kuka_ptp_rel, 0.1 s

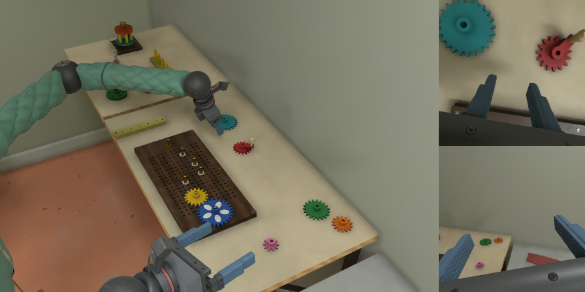R joints 45 60 0 134 -119 65 16, 651 -359 425, 93 37 -7, 37 -89 25, 110. L joints 82 57 -74 99 -108 87 49, 867 389 69, 33 5 -94, 15 -99 0, 42. Torso joints 532. Base. Camera 475 -867 1121, 23 72 -65, 95 -30 1

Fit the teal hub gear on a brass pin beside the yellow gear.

L: PTP_REL {A1 -0.12, A2 0.08, A3 0.15, A4 -2.58, A5 -0.34, A6 -0.52, A7 -1.35}
